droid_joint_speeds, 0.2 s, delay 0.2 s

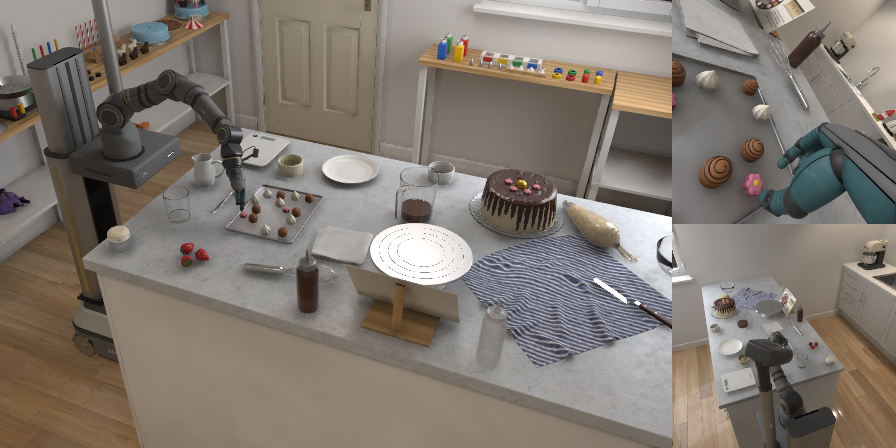R joints -15 57 -46 64 14 42 42, 639 -169 53, 0 0 -100, 56 -83 0, 18, tips 13 18 104, 13 60 106, 6 36 62. Torso joints 576. Base. Camera 1551 -1644 1162, -31 76 -57, 92 38 1

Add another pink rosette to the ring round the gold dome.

[0.01, 0.13, 0.04, 0.00, 0.02, -0.12, 0.06, 0.78, 0.000, 0.000, 0.000, 0.000, 0.000, 0.000, 0.000, 0.000, 0.000, 0.000, 0.000, 0.000, 0.00]
